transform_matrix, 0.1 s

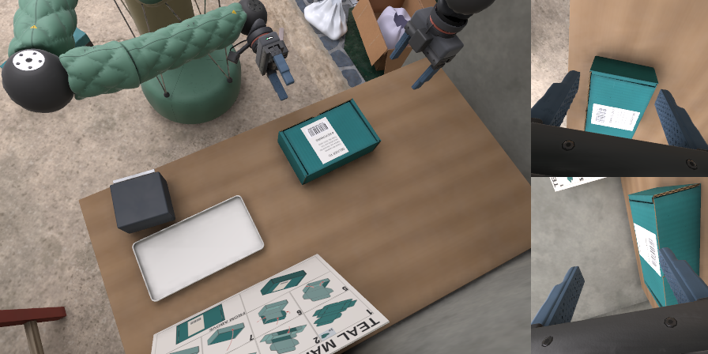R 769 -31 133, 97 -18 -18, -17 3 -98, 80. L 926 192 207, -3 -17 -99, 98 -18 0, 80. Base. Camera 1122 -373 849, -25 21 -94, 59 81 2
right matrix: -0.179 -0.174 0.968 0.769 -0.984 0.028 -0.177 -0.031 0.003 -0.984 -0.176 0.133; gripper: 0.080
left matrix: 0.176 0.984 -0.028 0.926 0.969 -0.179 -0.170 0.192 -0.172 0.003 -0.985 0.207; gripper: 0.080
base: 0.000 0.000 0.000

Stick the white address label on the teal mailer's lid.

done
